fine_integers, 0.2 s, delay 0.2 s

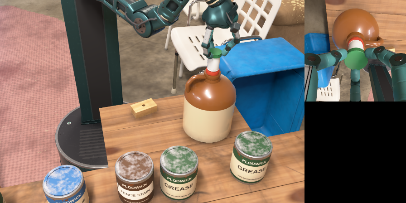R 499 403 999, 0 0 -100, -38 -92 0, 36, tips 0 -25 152, 24 14 152, -23 13 152. Camera 1323 89 1521, -76 11 -64, 16 99 -2
49939,40284,99867,30772,-6156,-59,3607,0,-2472,15181,2370,1368,15184,-2331,1346,15189

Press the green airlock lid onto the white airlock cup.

49952,40331,98638,30777,-6149,-49,2143,0,-437,14252,-312,-164,13630,272,-6,13787
